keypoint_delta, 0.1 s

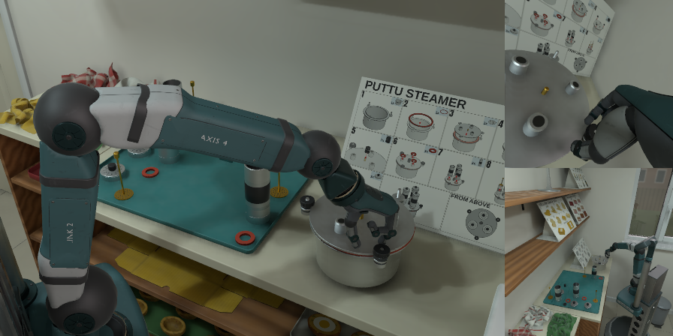R 199 643 723, 0 100 0, 99 0 17, 20, tips 15 23 125, 15 71 125, 7 43 74. Base. Camera 781, -1 56 83, 100 2 0

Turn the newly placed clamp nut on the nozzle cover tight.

R505500497503500499494500497t500500500i500499500m500500500 B500500500
